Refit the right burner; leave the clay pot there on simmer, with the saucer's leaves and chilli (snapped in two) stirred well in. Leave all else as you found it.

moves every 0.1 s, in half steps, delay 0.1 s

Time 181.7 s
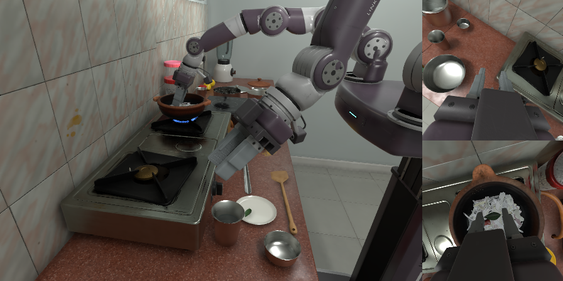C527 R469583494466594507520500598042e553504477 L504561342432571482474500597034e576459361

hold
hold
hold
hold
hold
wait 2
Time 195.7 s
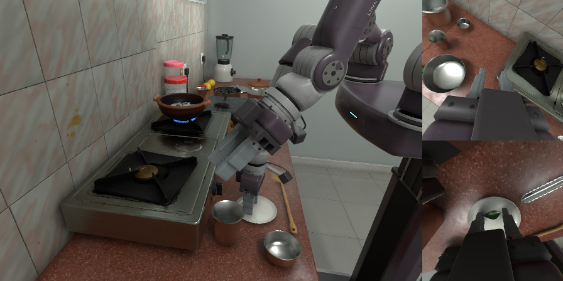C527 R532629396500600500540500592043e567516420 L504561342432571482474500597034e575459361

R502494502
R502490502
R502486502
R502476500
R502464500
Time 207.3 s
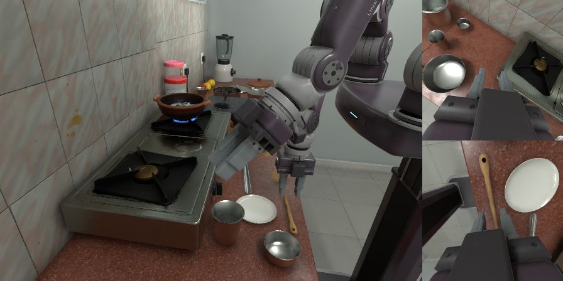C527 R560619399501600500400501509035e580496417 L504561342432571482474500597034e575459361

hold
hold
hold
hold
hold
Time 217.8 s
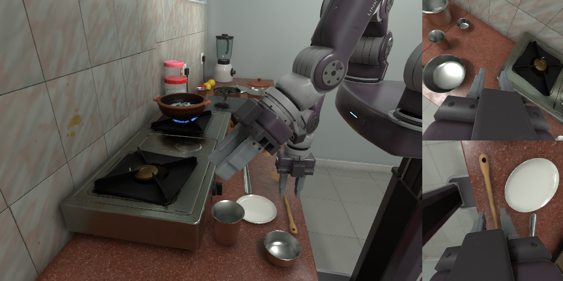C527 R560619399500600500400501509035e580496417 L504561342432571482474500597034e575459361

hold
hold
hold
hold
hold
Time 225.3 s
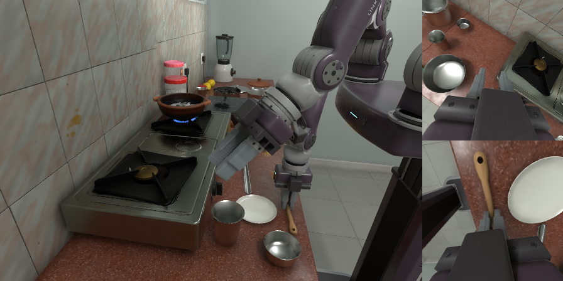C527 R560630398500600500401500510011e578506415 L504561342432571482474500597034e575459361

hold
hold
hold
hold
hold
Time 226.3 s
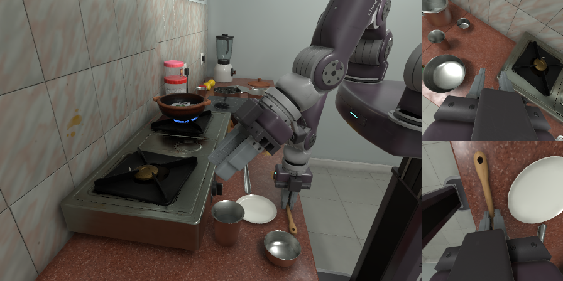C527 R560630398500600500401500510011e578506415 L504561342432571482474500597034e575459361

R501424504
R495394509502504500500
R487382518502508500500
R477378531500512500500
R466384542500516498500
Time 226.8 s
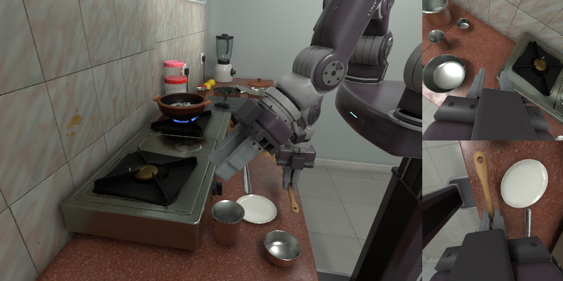C527 R559613399499600500401499512011e581489420 L504561342432571482474500597034e575459361

R457392550502520498500
R447398559502524498500
R442402565502526498500
R440406568502526500500
R440408570502526500500
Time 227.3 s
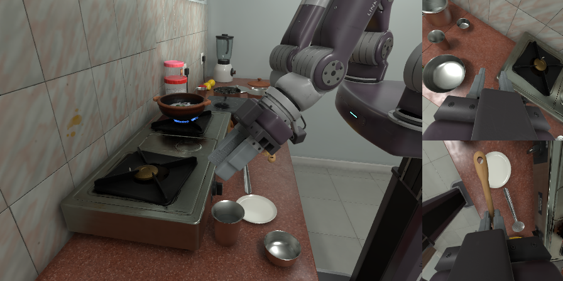C527 R546582413500600499405500531011e584469436 L504561342432571482474500597034e575459361

R440406568502524500500
R440406568502524500500
R440408568502526502500
R436414568496530516500
R432422565492536529500
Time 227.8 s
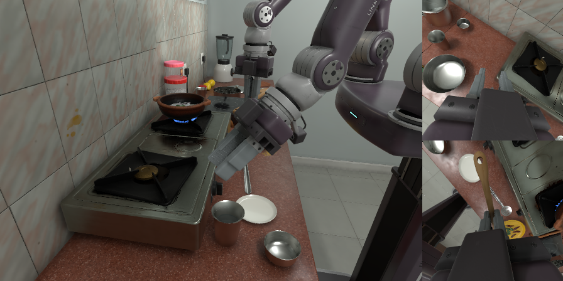C527 R529558431499600499415500552011e585460449 L504561342432571482474500597034e575459361

R427440571490544539500
R421458576488548545500
R416468579487546551500
R414468581487546553500
R413466585485546552500
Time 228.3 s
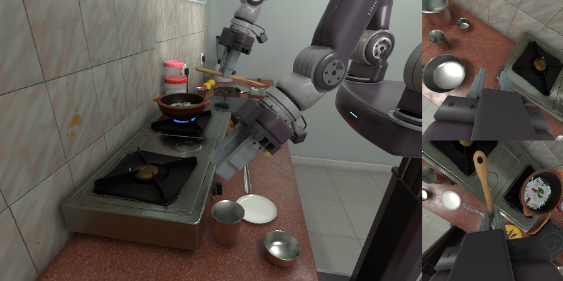C527 R511544447469595495440484579011e590456459 L504561342432571482474500597034e575459361

R413464587484544554500
R413462589484540556500
R413462589482538556500
R412460593482536558500
R414458597483534560500
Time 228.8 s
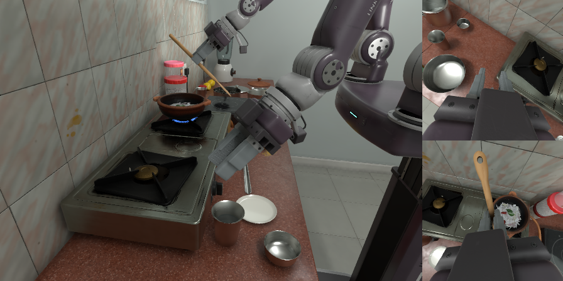C527 R485535471425566504489481598011e587459465 L504561342432571482474500597034e575459361

R423460590484528558500
R434464582485522550500
R451470562488516541500
R468478542494512529500
R485486520498506516500
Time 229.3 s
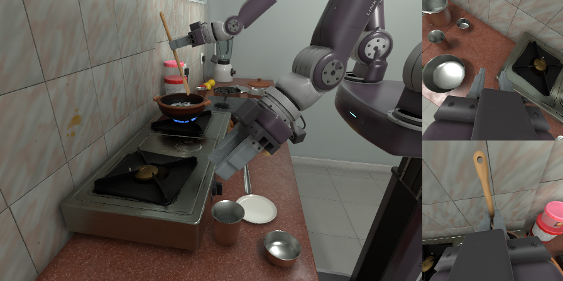C527 R466527492406530516516496599011e576470472 L504561342432571482474500597034e575459361

R497492506499502506500
hold
hold
hold
hold
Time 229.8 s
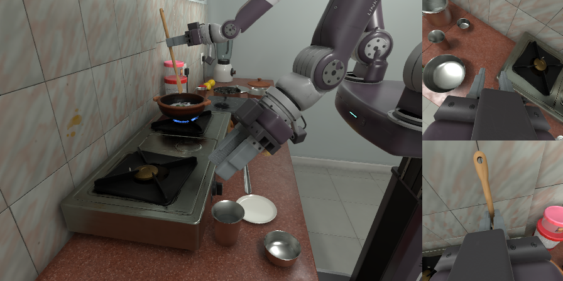C527 R463525495404521519520499598011e575472473 L504561342432571482474500597034e575459361

hold
hold
hold
hold
hold
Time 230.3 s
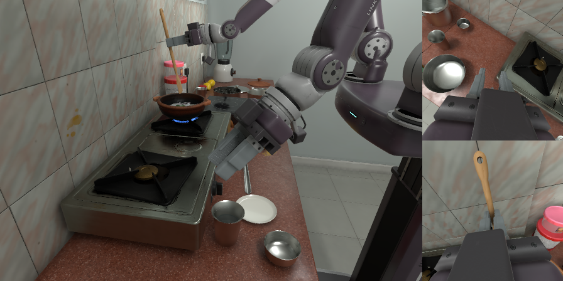C527 R462525495404521519520499598011e575472473 L504561342432571482474500597034e575459361

hold
hold
hold
hold
hold
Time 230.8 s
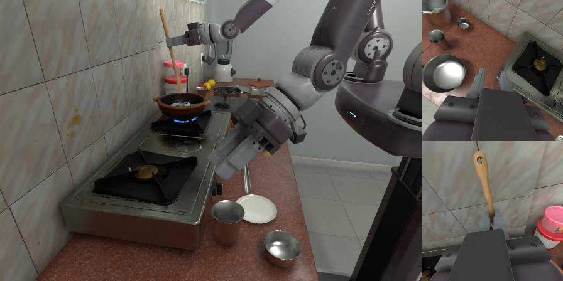C527 R462525495404521519520499598011e574472473 L504561342432571482474500597034e575459361

hold
hold
hold
hold
hold
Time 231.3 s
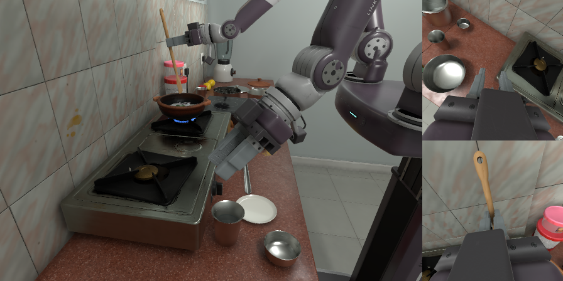C527 R462525495404521519520499598011e574472473 L504561342432571482474500597034e575459361

hold
hold
hold
hold
hold
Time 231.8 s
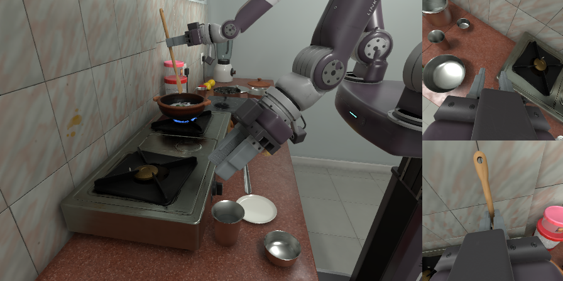C527 R462525495404521519520499598011e574472473 L504561342432571482474500597034e575459361

hold
hold
hold
hold
hold
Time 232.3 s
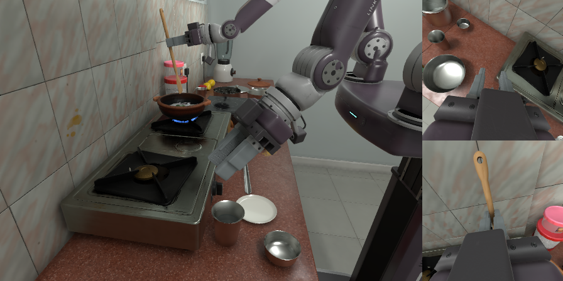C527 R462525495404521519520499598011e574472473 L504561342432571482474500597034e575459361

hold
hold
hold
hold
hold
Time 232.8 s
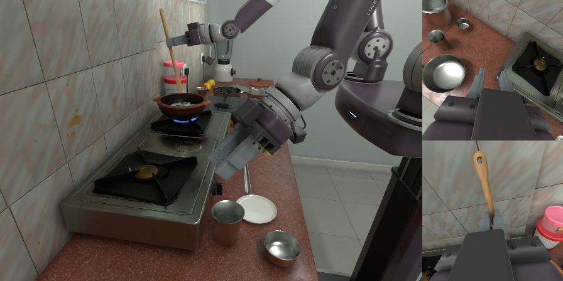C527 R462525495404521519520499598011e574472473 L504561342432571482474500597034e575459361

hold
hold
hold
hold
hold
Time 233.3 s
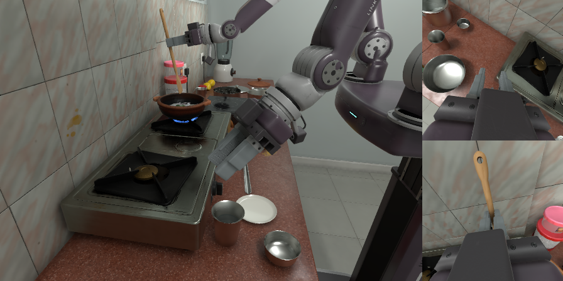C527 R462525495404521519520499598011e574472473 L504561342432571482474500597034e575459361

hold
hold
hold
hold
hold
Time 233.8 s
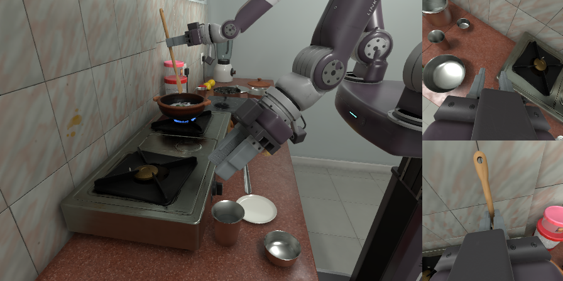C527 R462525495404521519520499598011e574472473 L504561342432571482474500597034e575459361

hold
hold
hold
hold
hold
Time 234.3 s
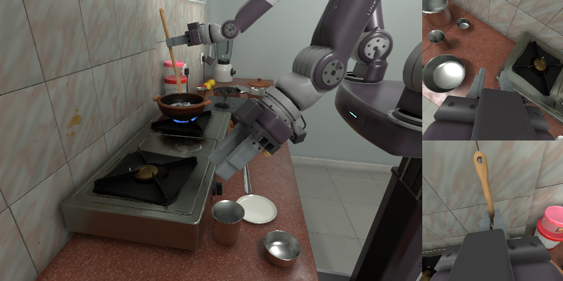C527 R462525495404521519520499598011e574472473 L504561342432571482474500597034e575459361

hold
hold
hold
hold
hold
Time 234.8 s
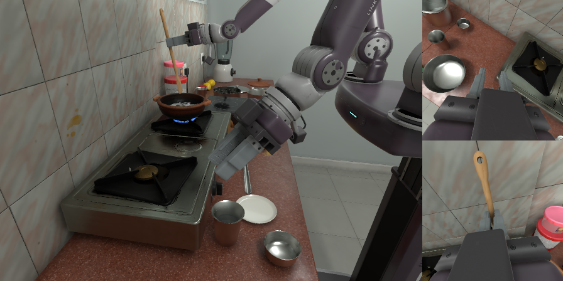C527 R462525495404521519520499598011e574472473 L504561342432571482474500597034e575459361

hold
hold
hold
hold
hold
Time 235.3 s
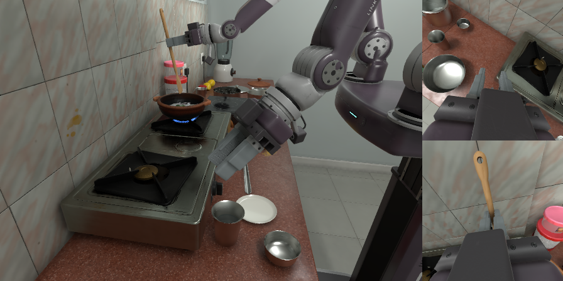C527 R462525495404521519520499598011e574472473 L504561342432571482474500597034e575459361

hold
hold
hold
hold
hold
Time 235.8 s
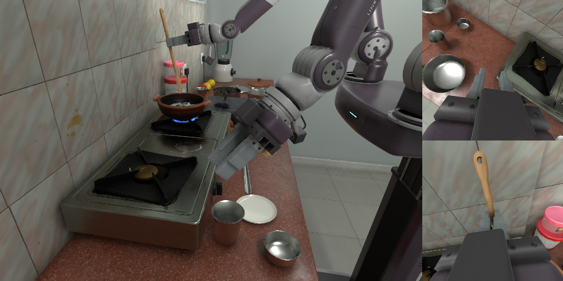C527 R462525495404521519520499598011e574472473 L504561342432571482474500597034e575459361

hold
hold
hold
hold
R518522499500500502500
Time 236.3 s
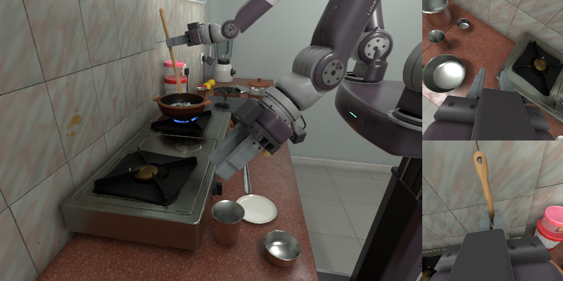C527 R462525495404521519520499598011e574472473 L504561342432571482474500597034e575459361

R533548497
R539560495
R537560495
R531556494
R519548493
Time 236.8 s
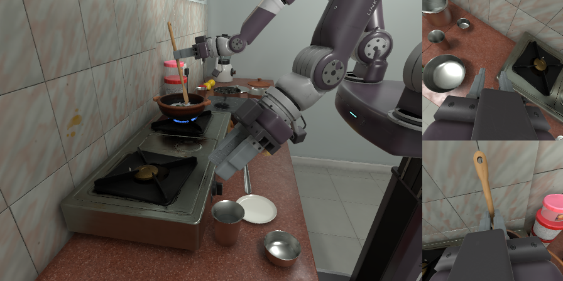C527 R470537494404521519520500598011e574476473 L504561342432571482474500597034e575459361

R492536473
R464522453498498500500
R447510460
R440502483
R447498517
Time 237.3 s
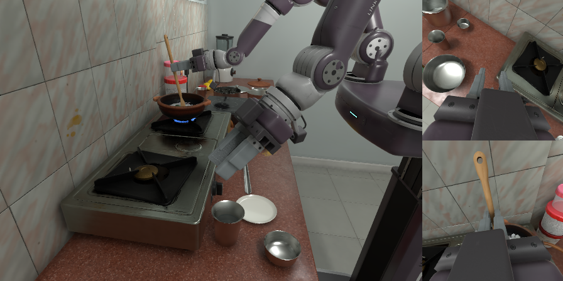C527 R465546487404521519519500598011e568483470 L504561342432571482474500597034e575459361

R461496547
R486494569
R509494576
R535496564
R554498544502502500500
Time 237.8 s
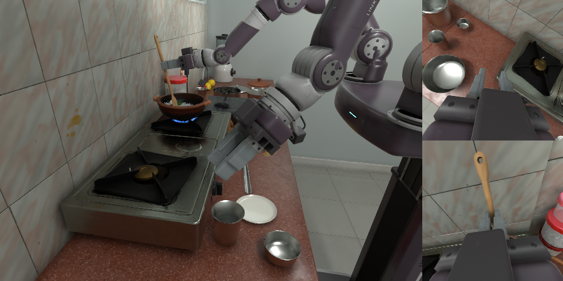C527 R457546499404521518519501598011e565488477 L504561342432571482474500597034e575459361

R561498513
R557498484502504500500
R541498453500508500500
R519500436500514500500
R489500432500518500500
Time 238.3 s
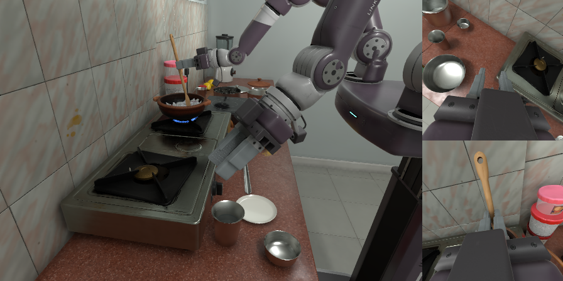C527 R470546501404520520521500598011e571482476 L504561342432571482474500597034e575459361

R462498440498518500500
R444498466498516500500
R440498498498516500500
R453498534498516500500
R473498563500516502500
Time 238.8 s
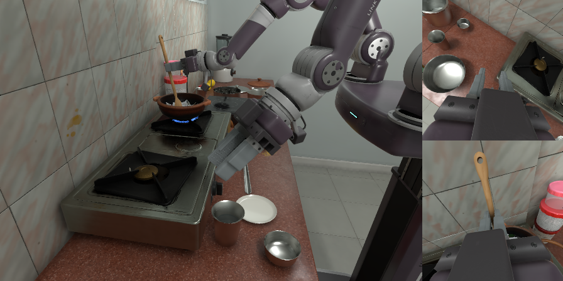C527 R462546489409521535536500593011e564486466 L504561342432571482474500597034e575459361

R505496577500518502500
R534496575500518502500
R559496557502518500500
R570498530500518500500
R568498493500518500500
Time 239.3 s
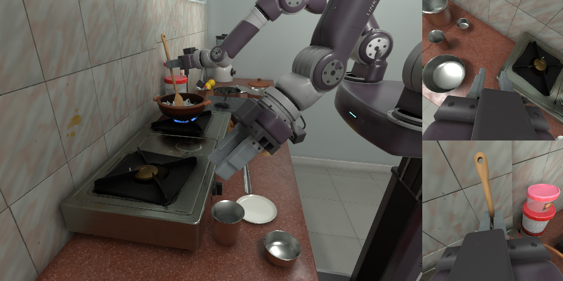C527 R463546506416521550551500586011e564487470 L504561342432571482474500597034e576459361

R552500463500518500500
R520500442500520500500
R489500434500518500500
R460498442500518500500
R443498464500516500500
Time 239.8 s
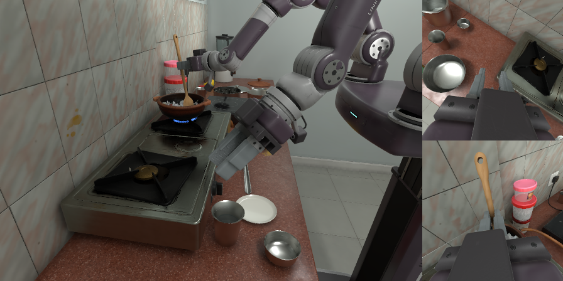C527 R472545497425520563565500576011e565484461 L504561342432571482474500597034e575459361

R440498496498516500500
R450496527498514502500
R474496555498514502500
R502496571499516504500
R537496570502516502500
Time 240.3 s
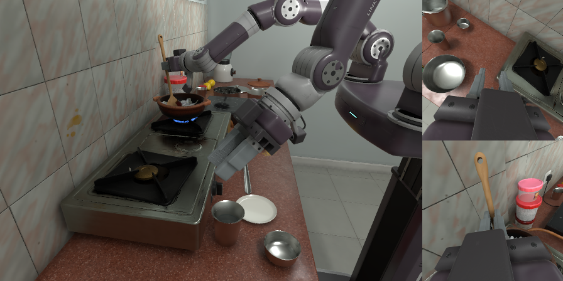C527 R459546497436521574575500566011e555496458 L504561342432571482474500597034e575459361

R565496556502518500500
R579498527500518500500
R577498499500516500500
R555498467500512500500
R528500447
